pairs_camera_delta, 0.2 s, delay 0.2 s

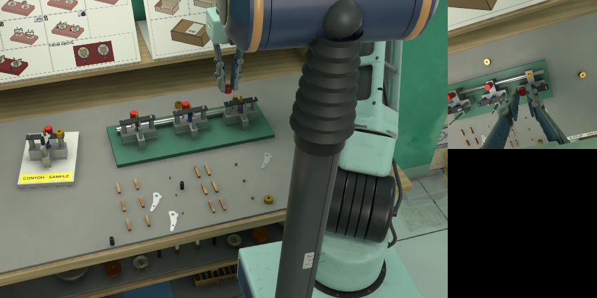R 10 -158 1453, -3 75 66, 95 -18 25, 18. Camera 979, 2 -75 -66

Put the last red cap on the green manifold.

position x=+19 y=+0 z=+39 rotation rx=+0.4 ry=+0.1 rz=-0.1 grip=-6
